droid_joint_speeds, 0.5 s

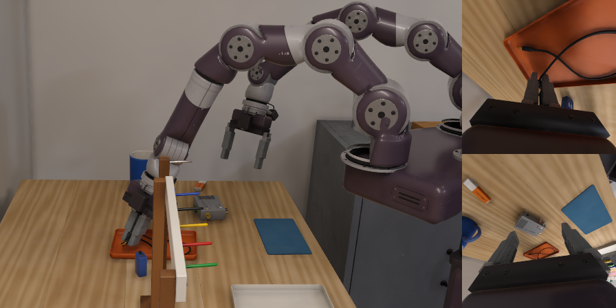R joints -31 50 17 66 25 43 -95, 485 136 138, -5 30 -95, -95 -30 -5, 88. L joints 34 46 37 72 116 -11 -46, 449 501 34, 18 33 -93, -93 -24 -26, 10. Torso joints 756. Camera -565 1201 652, 68 -66 -32, -68 -73 6

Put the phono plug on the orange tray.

[0.00, 0.00, 0.00, 0.00, 0.00, 0.00, 0.00, 0.07, -0.02, 0.05, 0.04, -0.08, -0.03, -0.01, 0.06, 1.00, 0.000]
